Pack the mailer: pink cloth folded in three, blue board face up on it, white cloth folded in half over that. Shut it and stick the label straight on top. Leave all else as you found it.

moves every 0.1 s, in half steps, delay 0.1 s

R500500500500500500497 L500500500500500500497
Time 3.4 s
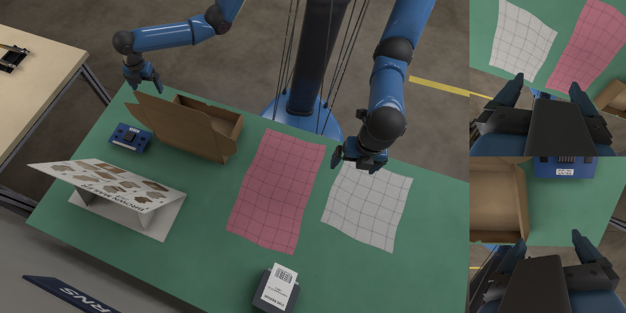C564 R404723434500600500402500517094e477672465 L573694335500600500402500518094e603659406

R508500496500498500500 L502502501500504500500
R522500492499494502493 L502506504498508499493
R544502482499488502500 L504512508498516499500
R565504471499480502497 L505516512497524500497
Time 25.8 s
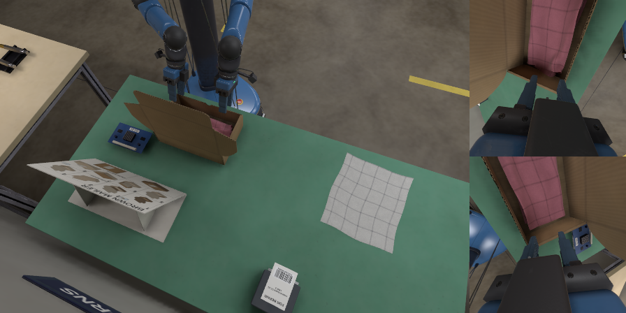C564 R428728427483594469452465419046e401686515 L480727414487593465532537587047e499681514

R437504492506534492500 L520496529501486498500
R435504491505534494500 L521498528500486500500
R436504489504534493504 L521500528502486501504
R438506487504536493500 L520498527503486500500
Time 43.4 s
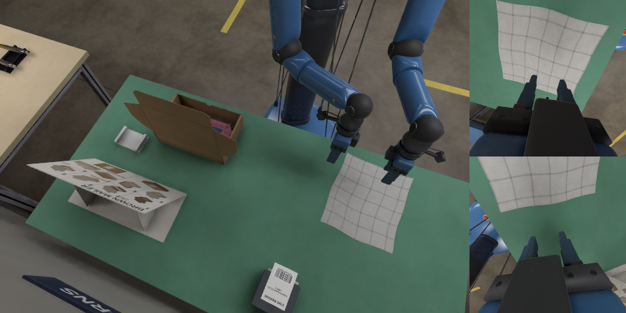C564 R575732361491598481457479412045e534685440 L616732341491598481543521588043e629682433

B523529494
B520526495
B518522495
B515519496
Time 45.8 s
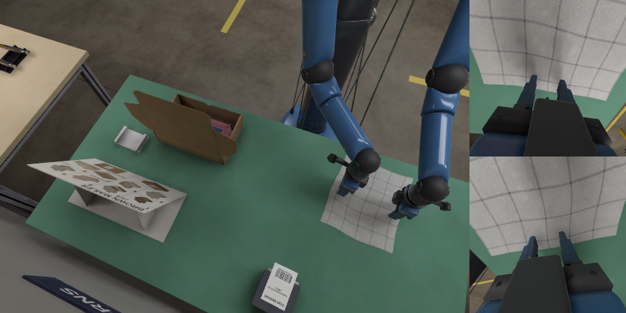C564 R586759342500600500453500412045e557682414 L627759320500600500547500588043e643671393

R500518500 L499518502
R500512500 L499512502
L500506500
R500506500501500498497
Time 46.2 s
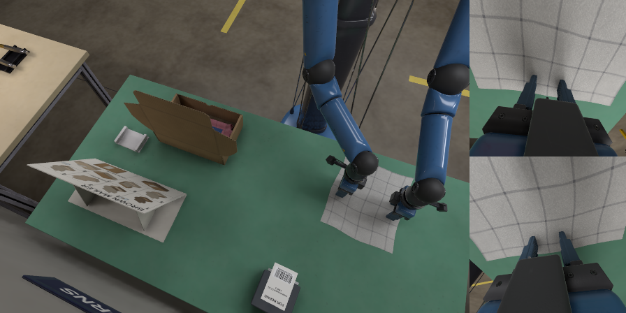C564 R586761342500600500453500412045e557682413 L627761320500600500547500588043e642669391

hold
hold
R500506500500500500496
R500506500500500500508
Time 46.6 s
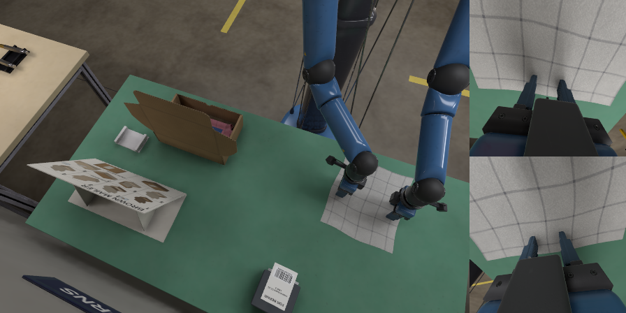C564 R586761342500600500453500412043e557682413 L627761320500600500547500588043e642669391

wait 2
R500506500500500500490 L500506500500500500490
R500506500500500500490 L500506500500500500490
R500504500500500500490 L500506500500500500490
R500506500500500500490
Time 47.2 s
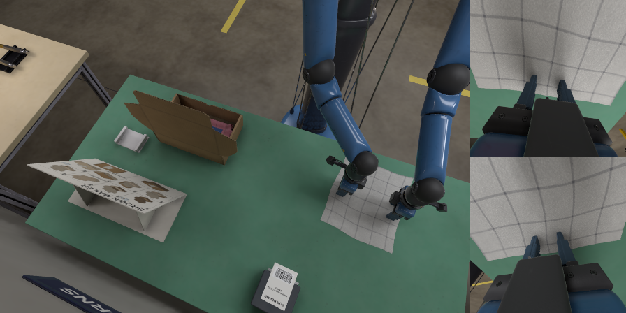C564 R586761342500600500453500412032e557682413 L627761320500600500547500588043e642669391

R500506500500502500490
R500504500500502500490 L500506500502500501490
R500506500500500500490 L500506500502500501490
R500506500500500500490 L500506500500500500490
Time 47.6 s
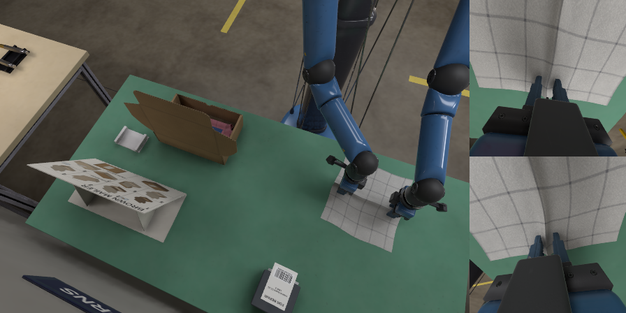C564 R586761342500600500452500412023e557682413 L626761320500600500547500588025e642669391

R500506500500500500490 L502506501500500500490
R498506499500500500490 L502506501500500500492
L502506501502500501492
R499506502500500500493
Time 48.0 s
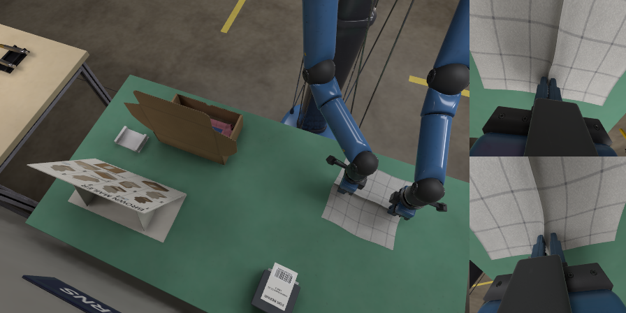C564 R586761342500600500452500412014e557682413 L626761320500600499547500588005e642669391

R499506502500500500493 L500506500500500500495
hold
hold
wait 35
R498496499 L500498500
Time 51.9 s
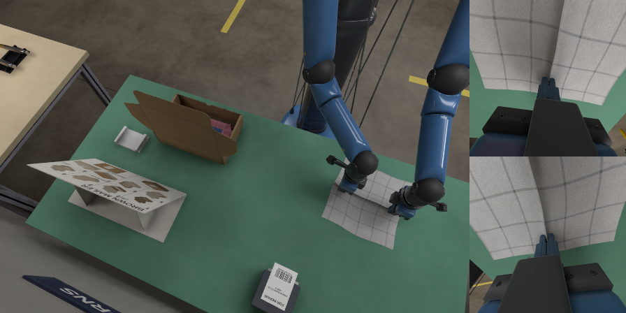C564 R586761342500600500452500412005e557682413 L626761320500600500547500588002e642669391

R498482499496500502500 L500482500497500503500
R500460500492500504495 L500458500493500505500
R502436504486500507500 L502436504486500507500
R502422507481500510500 L504422508481500510500
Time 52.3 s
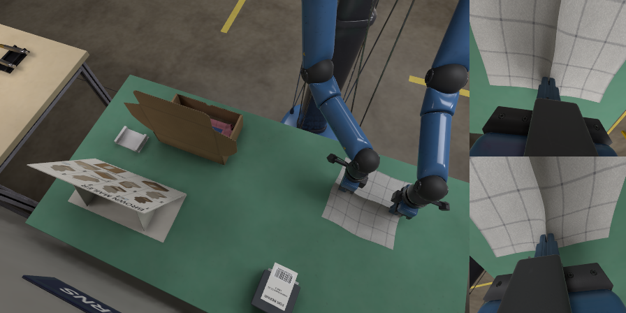C564 R586755341498600496452495412004e556683418 L626755320497600496547505588002e645675400

R502416510476500514500 L505416512476500514500
R502414510473498517500 L505414509473498514500
R501416506472496515500 L502416510473496514500
R495422496474492512500 L497422510474492512500
